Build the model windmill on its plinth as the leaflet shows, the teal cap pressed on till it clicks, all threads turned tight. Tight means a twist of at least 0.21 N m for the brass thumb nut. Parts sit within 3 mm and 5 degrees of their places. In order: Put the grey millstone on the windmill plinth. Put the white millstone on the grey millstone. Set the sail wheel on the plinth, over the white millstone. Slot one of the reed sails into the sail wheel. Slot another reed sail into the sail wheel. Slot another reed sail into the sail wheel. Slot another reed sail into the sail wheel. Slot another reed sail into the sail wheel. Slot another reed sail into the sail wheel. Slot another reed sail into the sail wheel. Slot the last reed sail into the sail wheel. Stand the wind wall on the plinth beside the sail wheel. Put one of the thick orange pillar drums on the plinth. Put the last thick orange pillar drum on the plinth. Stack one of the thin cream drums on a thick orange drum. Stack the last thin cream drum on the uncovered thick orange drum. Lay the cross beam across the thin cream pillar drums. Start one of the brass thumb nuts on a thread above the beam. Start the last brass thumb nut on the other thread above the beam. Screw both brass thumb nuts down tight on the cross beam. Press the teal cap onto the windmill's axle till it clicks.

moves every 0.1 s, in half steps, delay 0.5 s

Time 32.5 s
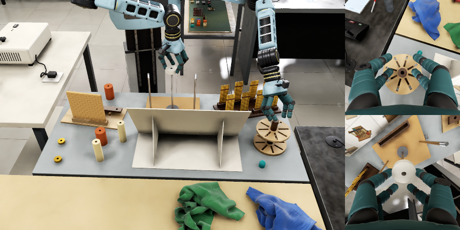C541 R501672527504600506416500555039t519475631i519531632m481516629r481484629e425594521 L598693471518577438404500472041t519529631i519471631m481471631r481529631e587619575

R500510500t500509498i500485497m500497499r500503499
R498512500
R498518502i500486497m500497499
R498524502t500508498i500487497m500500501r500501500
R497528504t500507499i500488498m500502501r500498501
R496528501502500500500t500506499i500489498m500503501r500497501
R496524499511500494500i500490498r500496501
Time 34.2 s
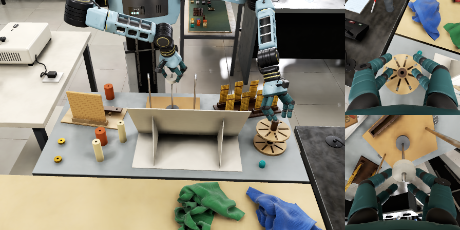C541 R500682526519593530416500555040t519475631i519531632m481518630r481481630e416609516 L598693471518577438404500472041t519529631i519471631m481471631r481529631e587619575

R496596501t500509498i500486497m500502501r500497501
R497604504502500498500t500508498i500487497m500504501r500495501
R497604504t500506499i500489498m500505502r500494502
R497596504m500505501
R497580504t500507499i500487498m500501501r500499501
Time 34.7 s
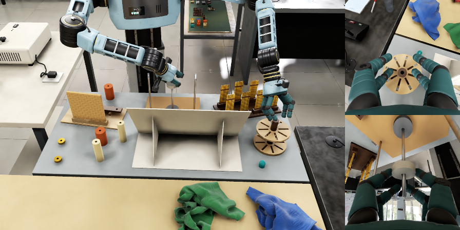C541 R500688525536574556416500554038t519475631i519530631m481512627r481489627e409627515 L598693471518577438404500472041t519529631i519471631m481471631r481529631e587619575

R498560502t500508498i500487497r500501499
R498542502t500509498i500486497m500498499r500503499
Ri500487497r500502499
R498510502t500508498m500500499r500501500
Rm500501500r500499500
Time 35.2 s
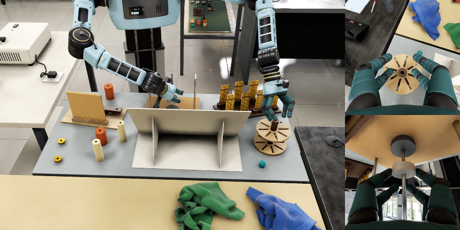C541 R500712525537571559416499554040t519475631i519531631m481516629r481483629e414642519 L598693471518577438404500472041t519529631i519471631m481471631r481529631e587619575

R498500502i500488498
hold
Rt500509498i500486497m500499500r500501500
Ri500485497m500498500r500502500
Rt500507499i500488498 L497500504t500496500i500505500m500505500r500495500
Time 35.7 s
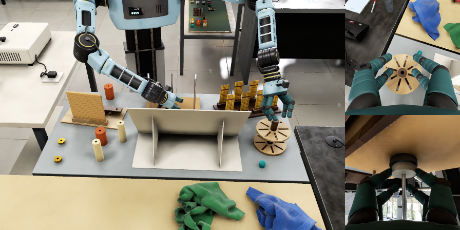C541 R500719525537572559416499554039t519475631i519530631m481515628r481485628e416645520 L598693471518577438404500472041t519529631i519471631m481471631r481529631e587619575

Rt500503499i500495499m500501500r500499500 L495514503
R498498502t500499500i500501500m500502500r500498500 L495532505t500496500i500505500m500505500r500495500
Rt500497500i500503500m500505500r500495500 L495542503t500496500i500505500m500505500r500495500
Rt500495500i500505500m500506500r500494500 L497542504t500496500i500505500m500505500r500495500
Rt500484500i500515500m500521502r500479502 L497528504t500496500i500505500m500505500r500495500
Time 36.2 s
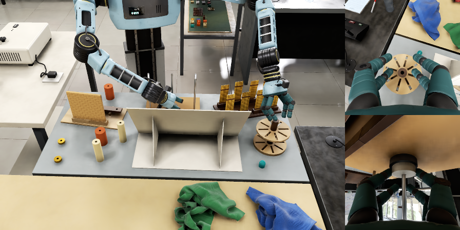C541 R500719525537572559416500554039t519475631i519531631m481515628r481485629e416645520 L598693471518577438404500472041t519529631i519471631m481471631r481529631e587619575

Rt500488499i500512499m500520502r500480502 Lt500496500i500505500m500505500r500495500
Rt500492500i500505500m500517502r500483502 Lt500496500i500505500m500505500r500495500
Ri500498500 Lt500496500i500505500m500502500r500495500
R498498502r500495500 Lt500496500i500505500m500499500r500501500
Ri500497500m500502500 Lt500496500i500505500r500501499
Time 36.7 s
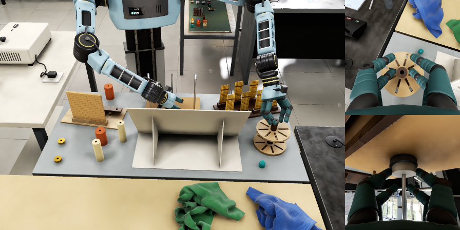C541 R500719525537572559416499554048t519470631i519535632m481519629r481481629e416645520 L598700471518577438404500472026t519522631i519479631m481479631r481521631e586622573

Lt500496500i500505500
Rm500501500 Lt500496500i500505500
R497496504m500501500 Lt500496500i500505500m500501500
R497494504 Lt500496500i500505500r500501500
R498494502 Lt500496500i500505500
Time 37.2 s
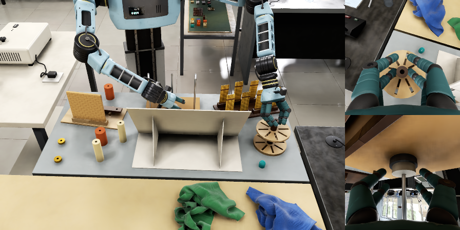C541 R500719525537572559416500554066t519460631i519542632m481538631r481462631e416645520 L598701471518577438404500472015t519516631i519485631m481481631r481518631e586622573

Lt500496500
Lt500496500
R498498502 Lt500498499i500504498m500505498r500497499
Lt500496498i500508496m500509497r500493498
Lt500497498i500507497m500507498r500495499
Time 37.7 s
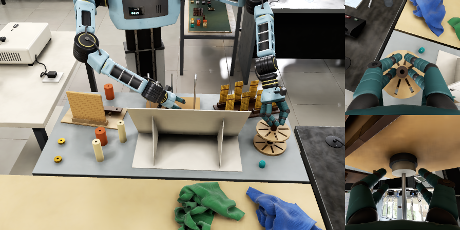C541 R500719525537572559416500554064t519460631i519540631m481540631r481460631e416645520 L598701471518577438404500472001t519510631i519492631m481481631r481519631e586622573

Lt500497499
R495494497t500501500i500499500m500498500r500502500 L496492501
R487484483t500506499i500491499m500490499r500510499 L495472503
R474468466t500501500i500498500m500498500r500502500e488476489 L489444506
R452446445t500501500m500501500 L477410514t500497499i500505498
R432428433498500502500 L459384522t500498499e518456540
R414414430491500504500 L438372533e519452549
R402408440482500511500 L420374541500498500500e515456546
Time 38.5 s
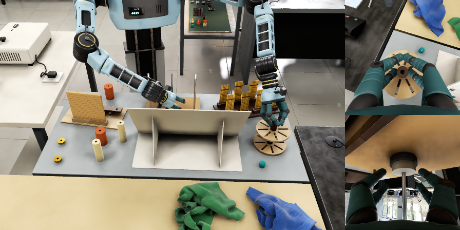C541 R499718524537572559416499554063t519460631i519540631m481539631r481461631e415644520 L598701471518577438404500472000t519508631i519495631m481483631r481518631e586622574

R391406452472500519500 L406382551500494500500
R385406465462500527500 L397392555500488502500
R380406476455500532500 L391400558500482502500
R376410485450498535500 L386408561502476500500i500504498
R375412493450498535500 L380416562502472500500
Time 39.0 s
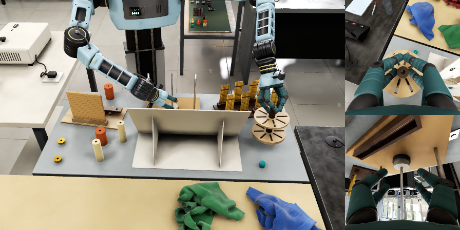C541 R487705511537574556416500555059t519462631i519538631m481538631r481463631e403633516 L590680475518576438404500472000t519508631i519495631m481483631r481518631e590613583

R374416499453498533500 L375424565502468500500
R377420504457500530500 L373432566500464500500e461442439
R387428506464500525500 L370438568500462500500
R411444505476500520500 L366444569502462500500t500498499
R438462504485498513500 L364452569502462500500
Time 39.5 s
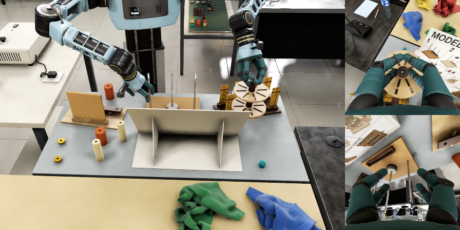C541 R465687504522592533417501555059t519462631i519538631m481538631r481462631e386615519 L571660486524576440407499463000t519508631i519495631m481483631r481519631e591609587

R467482504 L364460569502462498500
R485492501 L363470571502464498500e382424417
L361478572502466500500e362408436
L363484573502468500500e347402459
L367492573502470500500t500498499e346416473
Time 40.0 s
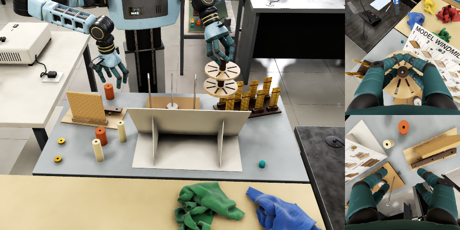C541 R438670504503600502417502555059t519462631i519538631m481538631r481462631e367603533 L541645501539576448421499439000t519508631i519495631m481483631r481519631e580595572

L378498567502476500500e355436489
L404504552500482502500e389462494
L436506536500488502500e425484495
L467510522e461498492
L489512512
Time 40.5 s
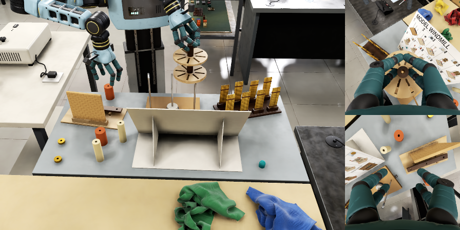C541 R436669503500600500416500554059t519462631i519538631m481538631r481462631e366602533 L515640514550576459437500422000t519508631i519495631m481483631r481519631e558580560

L499512506
L501510504
L500508502
Li500503498
hold
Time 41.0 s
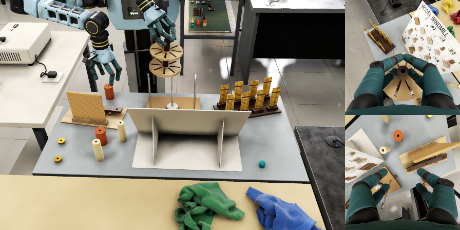C541 R435669503501600500416500554059t519462631i519538631m481538631r481462631e366603533 L496640524555576466448500415000t519508631i519495631m481483631r481519631e536572558

hold
hold
hold
hold
R504498503
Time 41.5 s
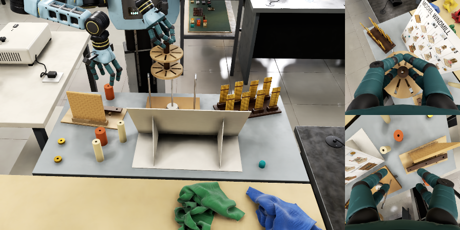C541 R435669503501600500416500554059t519462631i519538631m481538631r481462631e366603533 L495643524555576466448500415000t519508631i519495631m481483631r481519631e535572557

hold
hold
hold
hold
hold
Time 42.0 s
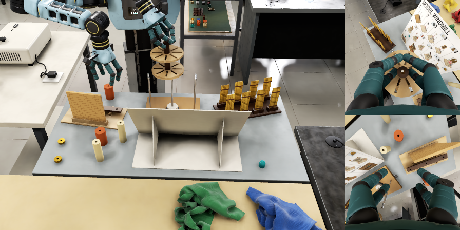C541 R435669503500600500416500554059t519462631i519538631m481538631r481462631e366603533 L495643524555576466448500415000t519508631i519495630m481483631r481519631e535572557

hold
hold
hold
hold
hold
